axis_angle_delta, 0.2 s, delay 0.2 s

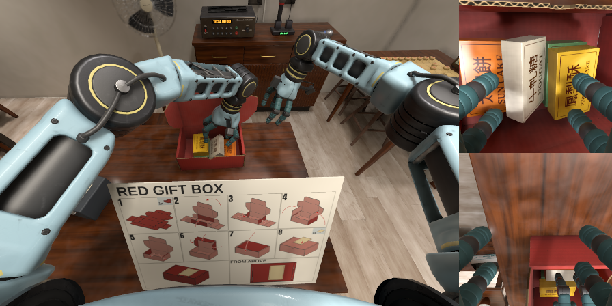R 620 -149 134, -2 31 -95, -100 -6 0, 74, tips 18 -45 131, 19 45 131, -19 45 131, -19 -45 131. L 545 39 83, -2 32 -95, -5 95 32, 62, tips 19 39 131, 19 -39 131, -19 -39 131, -19 39 131. Base. Head 0 53. Camera 130 -3 544, 60 0 -80, 0 -100 0

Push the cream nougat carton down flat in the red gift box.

right position: 0.0 0.1 0.0; rotation: -0.99 0.05 0.10 0.1; gripper: 7.4; thumb: 0.0 0.0 0.0; index: 0.0 0.0 0.0; middle: 0.0 0.0 0.0; ring: 0.0 0.0 0.0
left position: -0.2 1.3 -1.9; rotation: 0.98 -0.18 -0.03 2.2; gripper: 6.2; thumb: 0.0 0.0 0.0; index: 0.0 0.0 0.0; middle: 0.0 0.0 0.0; ring: 0.0 0.0 0.0
base: 0.0 0.0 0.0
head: -0.1 0.0
